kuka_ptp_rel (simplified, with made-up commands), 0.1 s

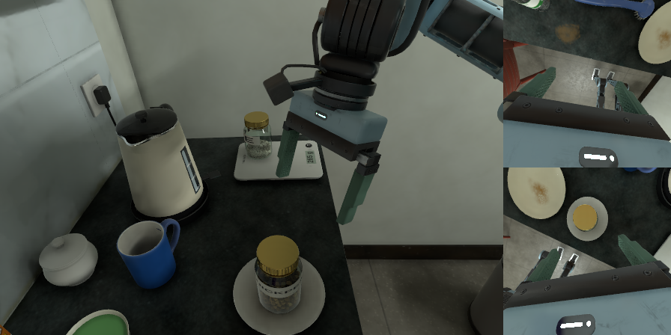R joints -26 135 78 115 106 -76 30, 489 -156 205, 23 17 -96, 62 -78 1, 110. L joints 12 128 33 109 126 -86 36, 439 346 241, 0 0 -100, 0 -100 0, 110. Torso joints 327. Camera 530 163 480, 10 -80 -59, -99 -6 -8

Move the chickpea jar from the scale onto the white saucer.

R: PTP_REL {A1 0.07, A2 -0.07, A3 0.03, A4 0.08, A5 0.05, A6 -0.04, A7 0.02}
